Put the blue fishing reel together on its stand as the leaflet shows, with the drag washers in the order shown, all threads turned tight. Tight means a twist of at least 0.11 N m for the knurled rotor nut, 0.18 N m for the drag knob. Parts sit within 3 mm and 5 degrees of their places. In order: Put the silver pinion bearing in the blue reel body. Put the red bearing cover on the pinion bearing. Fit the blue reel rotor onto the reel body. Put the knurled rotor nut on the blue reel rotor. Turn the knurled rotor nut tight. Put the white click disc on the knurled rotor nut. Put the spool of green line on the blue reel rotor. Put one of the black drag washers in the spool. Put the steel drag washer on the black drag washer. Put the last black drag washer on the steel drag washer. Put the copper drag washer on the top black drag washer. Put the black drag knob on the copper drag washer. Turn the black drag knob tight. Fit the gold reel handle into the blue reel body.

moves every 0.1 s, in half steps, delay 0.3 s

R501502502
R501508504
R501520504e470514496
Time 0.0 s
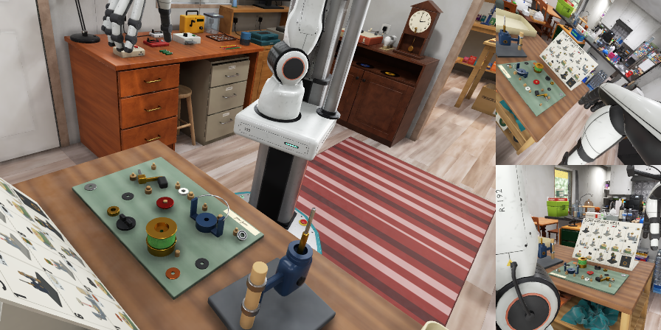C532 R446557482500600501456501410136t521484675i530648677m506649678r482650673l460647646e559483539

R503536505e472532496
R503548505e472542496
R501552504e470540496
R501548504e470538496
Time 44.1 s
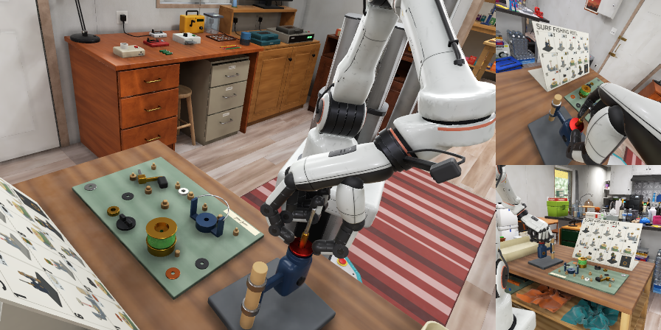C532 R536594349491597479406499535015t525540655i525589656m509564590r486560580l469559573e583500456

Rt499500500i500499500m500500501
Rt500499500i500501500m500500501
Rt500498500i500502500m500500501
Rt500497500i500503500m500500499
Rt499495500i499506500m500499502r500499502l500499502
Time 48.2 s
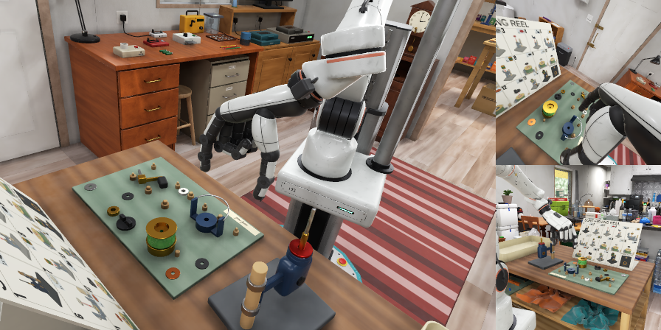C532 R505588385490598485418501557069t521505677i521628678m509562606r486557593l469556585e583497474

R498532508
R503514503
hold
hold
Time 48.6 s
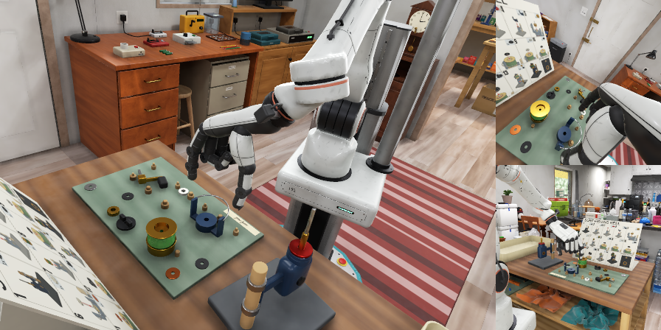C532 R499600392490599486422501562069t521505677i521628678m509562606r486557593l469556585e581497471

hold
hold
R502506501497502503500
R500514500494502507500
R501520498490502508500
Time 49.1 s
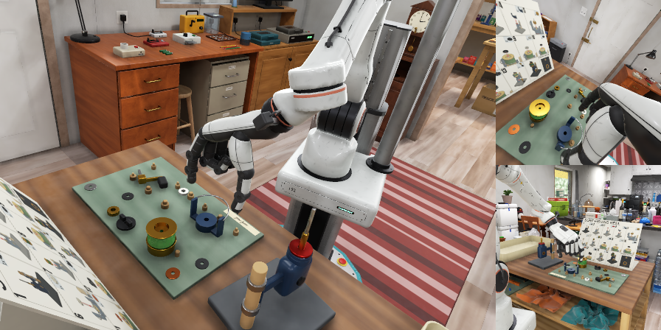C532 R499602392489599487422500562069t521505677i521628678m509562606r486557593l469556585e581497471

R499524498489502509500
R499530498489502509500
R500536500490502508500
R502538501495502505500
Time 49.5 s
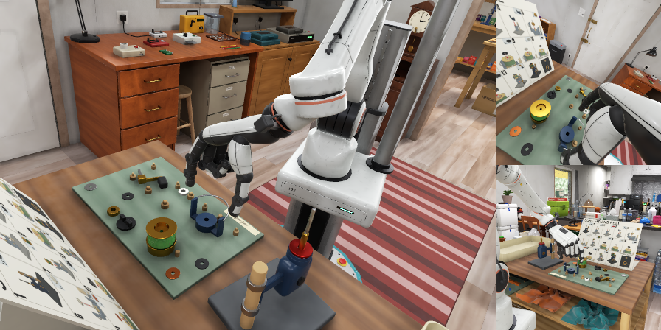C532 R498604391486597482422500563069t521505677i521628678m509562606r486557593l469556585e581497471

R502534501
R504528501
R503518503
R503508503
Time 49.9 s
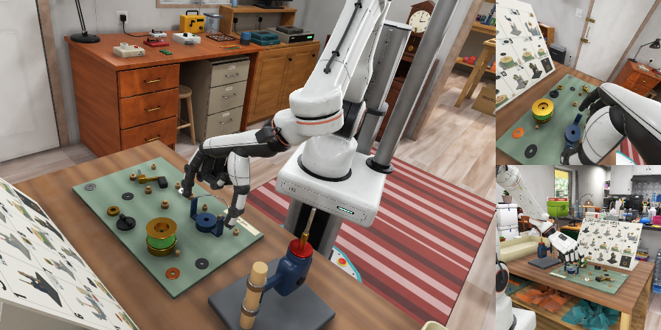C532 R497611390480595476423500564069t521505677i521628678m509562606r486557593l469556585e580498469

hold
hold
hold
Rt500503500i500496500
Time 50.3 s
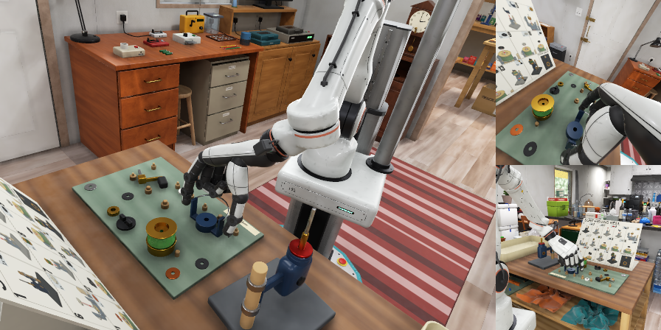C532 R497616390480595477423500564069t521505677i521628678m509562606r486557593l469556585e579498467

Rt500509500i500491500
Rt500513500i500487500
Rt500512500i500488499
Rt500505499i500495500
Rt500503500i501495500m500500499l501500499
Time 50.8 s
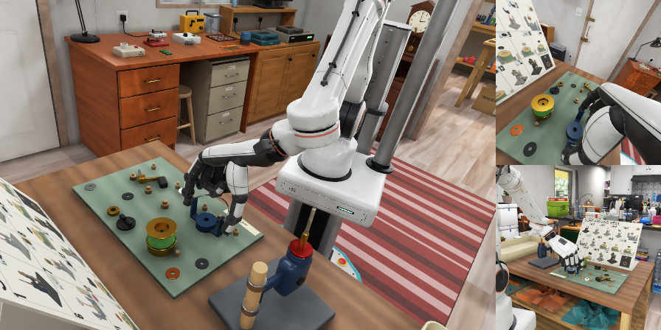C532 R497616390480595477423500564060t522510677i521621678m509562606r486557593l469556585e579498467

Rt500509500i501490500m500500495r500501496l501501496
Rt501515500i502484500r500500496
Ri501485499m500500495r500500496l501501496
Rt501517499i501483499m500500495r500500496l501501497
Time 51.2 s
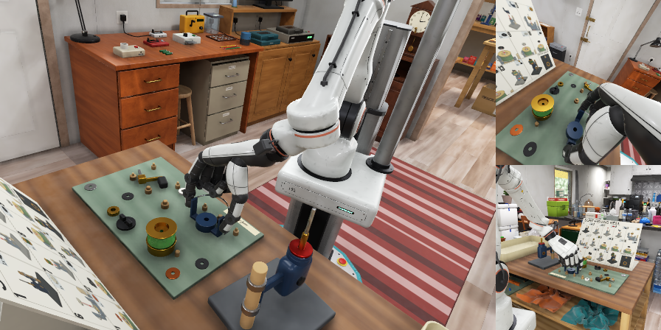C532 R497616390480595477423500564055t521514676i521617678m509562605r486557593l470556584e579498467

Rr500500496l501501497
Rm500500496r500501496l500501497
Rm500500496r500501496l500500497
R504500501m500500496r500501496l500501497
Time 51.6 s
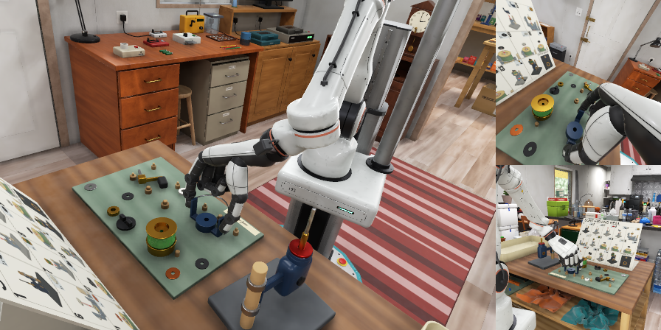C532 R497615390480595477423500564053t521515677i521616678m509562598r486557587l470557579e579498467

R504490501m500500496r499501496l500501497
R504476501
R504458499m500501497r499502498l500501498
R507444496
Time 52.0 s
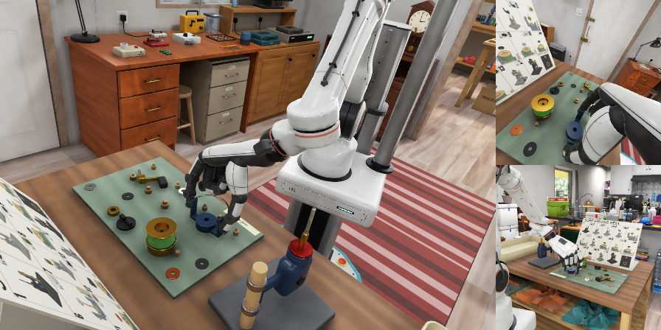C532 R497615390480595477423500564053t521515677i521616678m509562593r486558582l470558575e579498467

R522432487500502500500
R538430475500504500500m500501499r500502499
R552428460500504500500
R561430451500504500500
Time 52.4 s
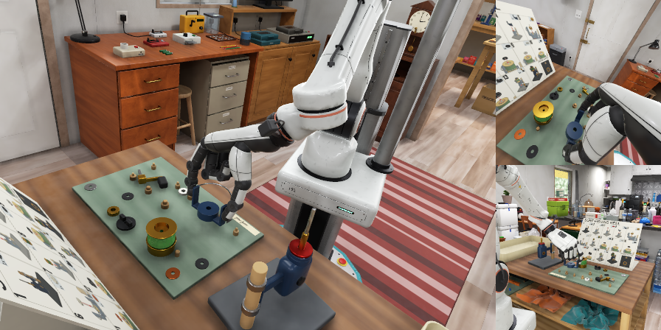C532 R498605390480595477424500564054t521515677i521616678m509563589r485560580l469560573e581497471

R568430448500506500500
R568430448501506498500
R566432448501504498500
R569432446501504498500
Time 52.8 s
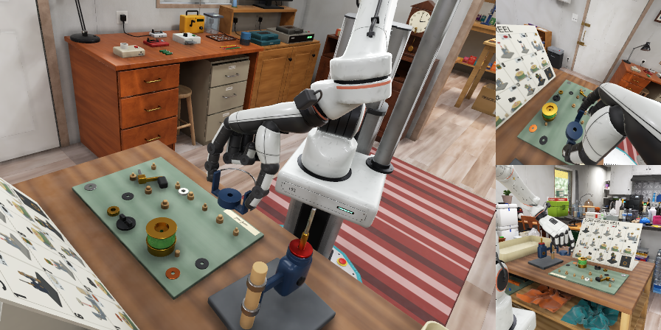C532 R509589381478595477426499567054t521515677i521616678m509564589r486561579l469560572e583497473

R568432448501504498500
R568432448501504498500
R563434451501506498500
R561440452
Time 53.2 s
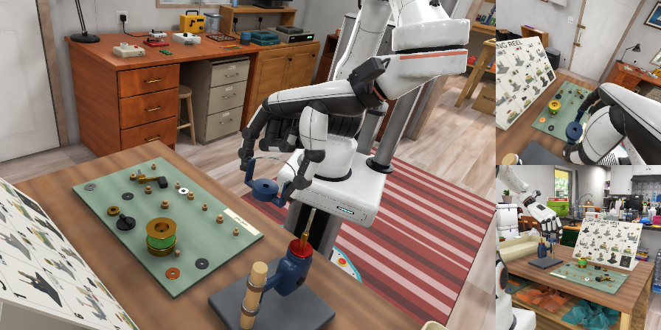C532 R522574370478595478429499571054t521515677i521616678m509564589r486561579l469560572e582498468

R555448459498502499500
R546458467498502499500
R537472473498502499500
R526486480500502500500
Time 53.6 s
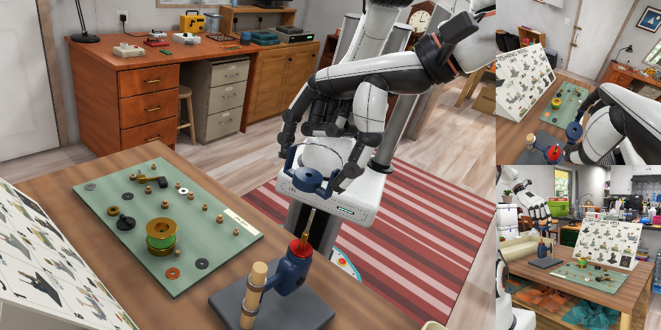C532 R535559360477595480432499573054t521515677i521616678m509564589r486561579l469560572e583499458

R515494490500502500500
hold
hold
hold
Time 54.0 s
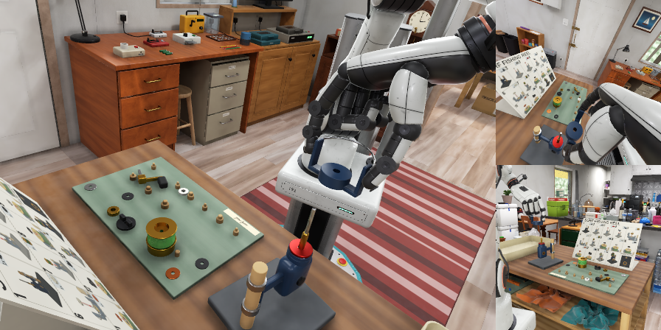C532 R542553354477595480433500575054t521515677i521616678m509564589r486561579l469560572e584501452

hold
R497506495
R490510491
R489512489500498500500
R489510489
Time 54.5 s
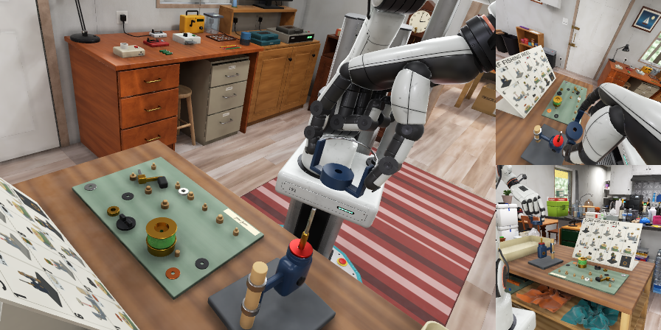C532 R542553354477595479434500575054t521515677i521616678m509564589r486561579l469560572e584501451

R489510489
R487510488498500499500
R490514491
R493518494498498499500
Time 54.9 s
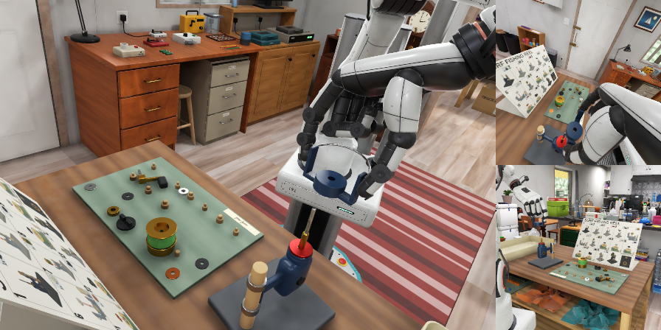C532 R539555352478595480433500574054t521515677i521616678m509564589r486561579l469560572e584502449

R499520498
R500520500500500500500
R502520501
R504522501
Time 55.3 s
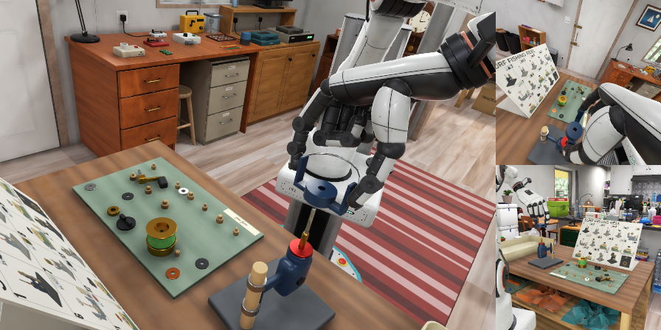C532 R536559349478595479433501574054t521515677i521616678m509564589r486561579l469560572e583503447

R506524502
R504526501
R503530503
R503532503
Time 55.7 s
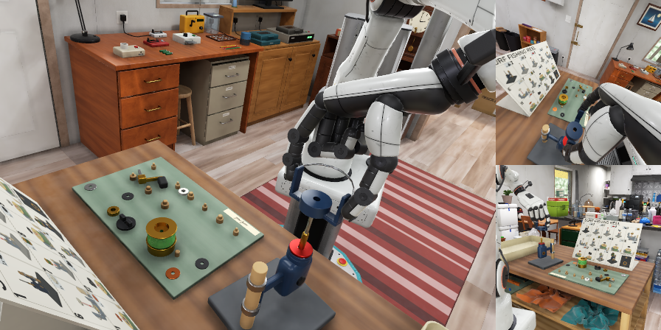C532 R535563349479595479433501574054t521515677i521616678m509564589r486561579l469560572e583503446

R503532503
R504532501
R504532501
R504532501
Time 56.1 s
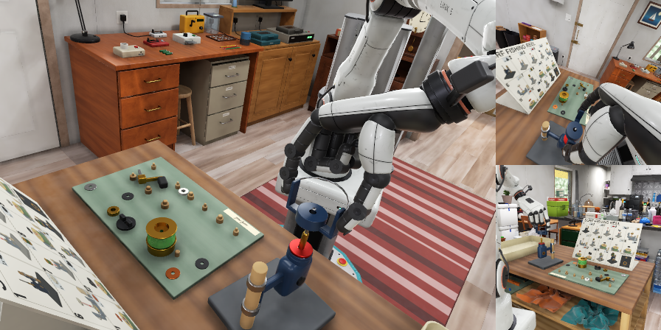C532 R535569349478595479433501574054t521515677i521616678m509564589r486561579l469560572e583503446

R503532503
R504532501
R504524501
R504518501
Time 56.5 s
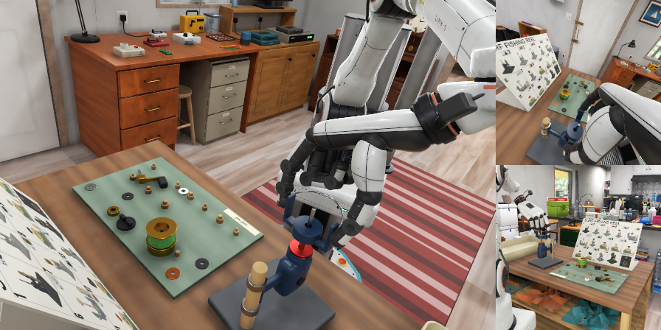C532 R535576349478595479433501574054t521515677i521616678m509564589r486561579l469560572e583503446

R504510501
hold
hold
Rt502512499i501488499
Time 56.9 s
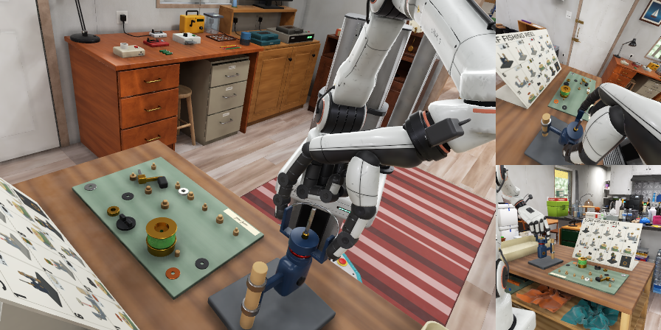C532 R535582349479595479433501574054t521515677i521616678m509564589r486561579l469560572e583503445

Rt500504500i500496500
Rt500499500i500501500
Rt500499500i500501500
Rt500498500i500501500
Rt500498500i500502500
Rt500494500i500506500m500499503r500499502l500499502
Rt500496500m500499508r500500505l500500504
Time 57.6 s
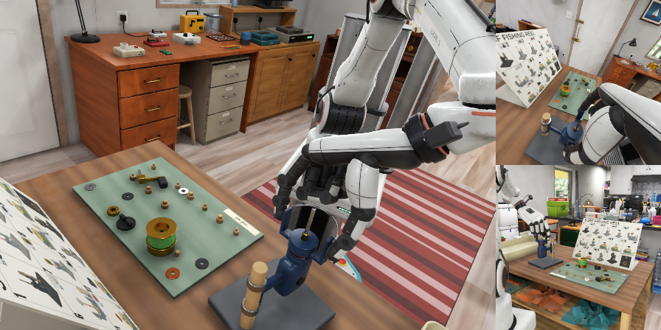C532 R535582349479595479433501574057t521513677i521619678m509564589r486561579l469560572e583503445

Ri500503500m500499508r500499506l500498505
Rm500500509r500495506l501497508
Rm500500508r500496506
Ri501500500m500499507r500501505l501500504
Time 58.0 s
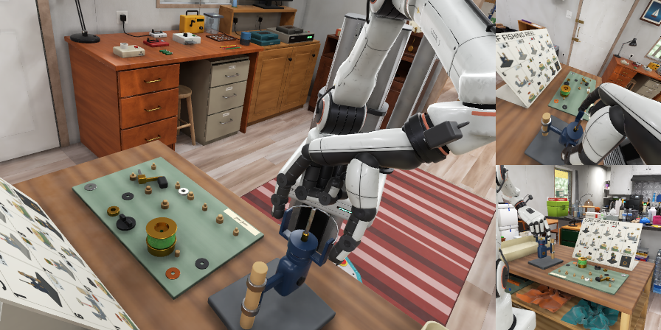C532 R535582349479595479433501574064t521509677i521624678m509563592r486560582l468559574e583503445

R503498503r500501505l501500502
R503492503r500500503l501500502
R504482501t501501500r500499502
R504466501m500500501l500499501
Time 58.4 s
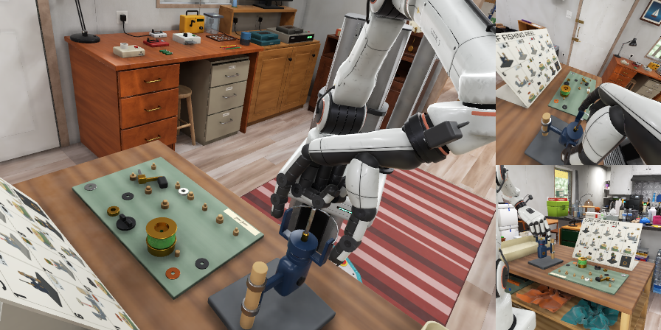C532 R535582349479595479433501574064t521508677i521624678m509562603r486557590l469556582e583503445

R504450501r500500501
R504436501
R504428501
R504432501l501500500
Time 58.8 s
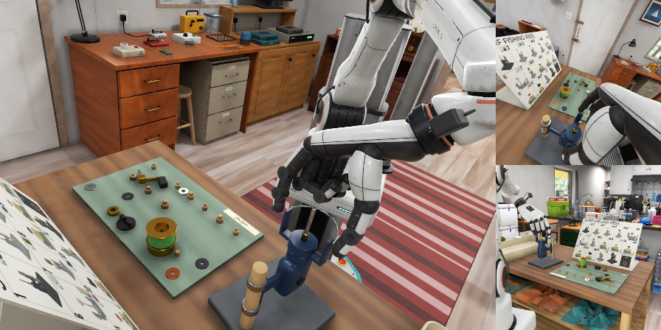C532 R535578349479595479433501574063t521509677i522624678m509561605r486557593l470556584e583503446

R504444501
R504470501
hold
R502502501
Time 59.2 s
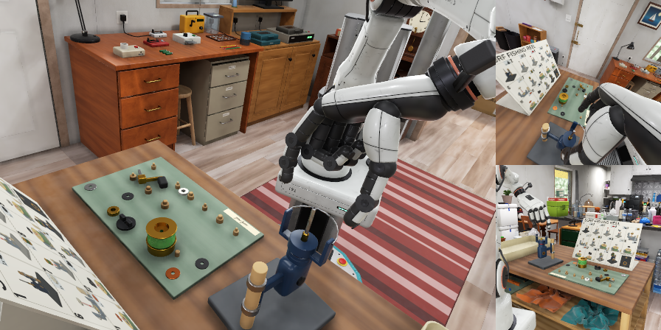C532 R535563349479595479433502574063t522509677i522624678m509562606r486557594l469555585e583503447

hold
R501502504t500503500i500497500
R491508510500496500500t500509500i500492500
R475516516502492501500t500511499i500488498
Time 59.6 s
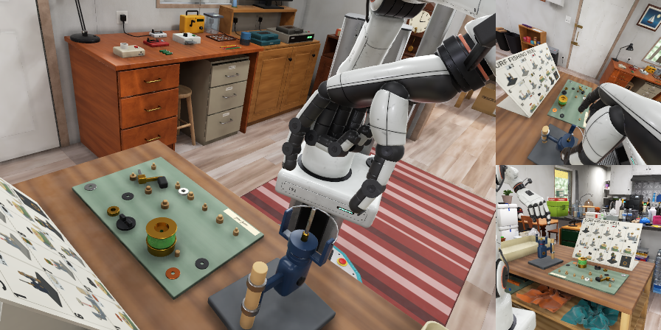C532 R535559349479595479433501574063t522509677i522624678m509562606r486557594l470555585e583503446

R458524526502488499500t500511494i500488492
R448530531502484499500t500510488i501488484
R433536540504480499500t500508486i502489481
R426540544504478499500t500503492i502490488
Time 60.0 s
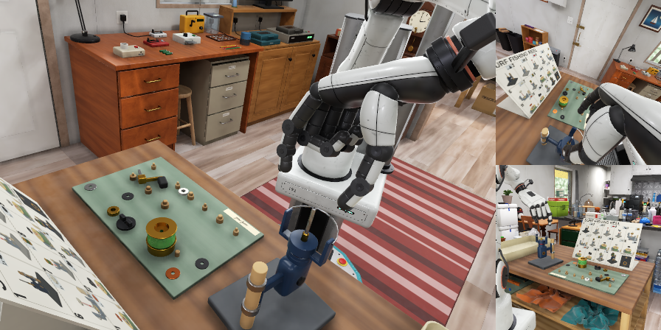C532 R532560350479596479430501572051t522517676i522616678m509562606r486557594l470555585e582502449

R419544546504478499500t501505490i501491495
R419544546504476501500t502507492i500497499
R419544546504476501500t502511494i500497500
R421542547504478501500t500502501i501496499m500500499r500500499l500500499
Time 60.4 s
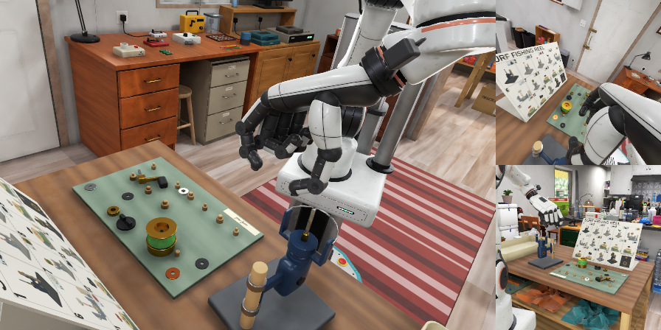C532 R518568358484597480421500561031t522528662i524599657m509562606r486557594l470555585e580499458

R419542546506478502500t499497500i500498500m499500500r499500500l500500501
R419542546506478502500t500500499r500500501l500500501
R419544546504478501500t501504498i500498500r500500501l501500500
R417544546504478501500t501510497i501493497m500500496r500500496l501501497
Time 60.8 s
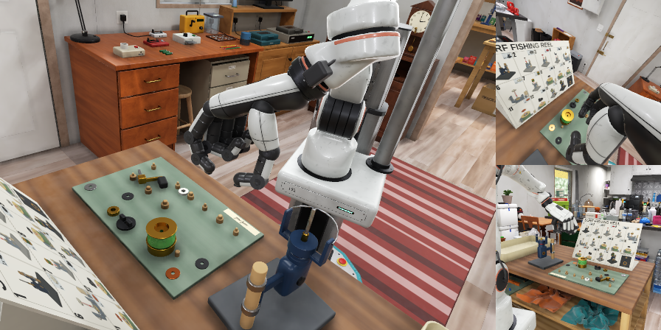C532 R500578368490598480411500546019t524537655i524594656m509561605r486557594l470555584e579498466

R417544546503478503500t500502500i500499500m500501500r500500499l500500499
R416544548505476504500t500500501i499503501r500500501l500500501
R419542546505476504500r500500502
R418544548504478501500i500502500m500500501
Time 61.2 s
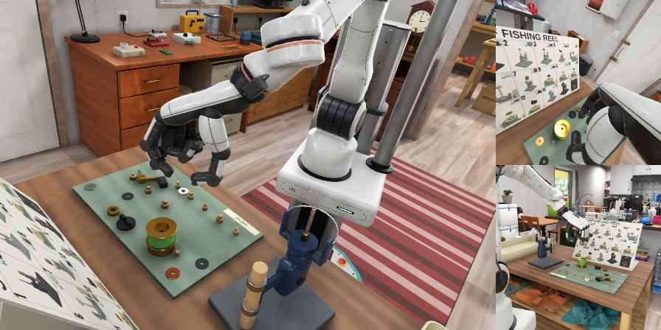C532 R482588377495598483405500530016t524539654i525591656m508561604r486557593l470556584e577498468

R421544547504480501500
R424544543503480503500
R437546534503482503500
R453546528503486503500
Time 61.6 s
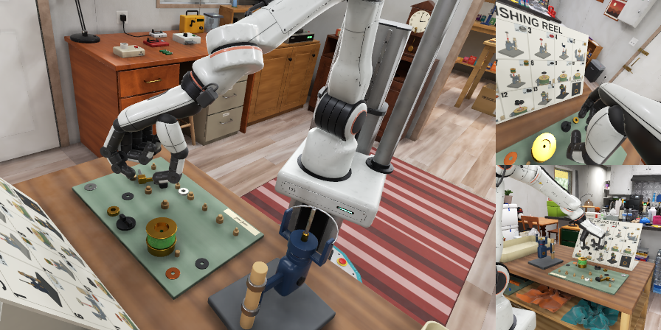C532 R464598387499599486401501512017t524539655i524594657m509562605r486557594l470556585e572499466

R472542519501492502500
R489536511
R499522504
hold
